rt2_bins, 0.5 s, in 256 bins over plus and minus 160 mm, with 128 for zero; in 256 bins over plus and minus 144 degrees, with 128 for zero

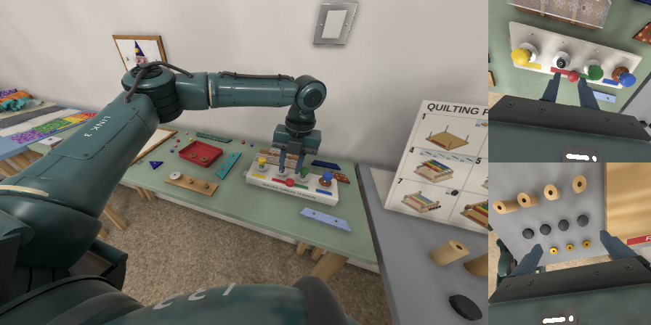R 314 -475 141, 0 0 -100, 0 -100 0, 110. L 492 32 91, 0 0 -100, 1 -100 0, 34. Base. Head 21 40. Camera 109 30 406, 72 27 -64, 35 -94 0

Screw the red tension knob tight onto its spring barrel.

0 128 128 128 128 128 128 0 122 122 114 128 128 128 175 128 128 128 128 128
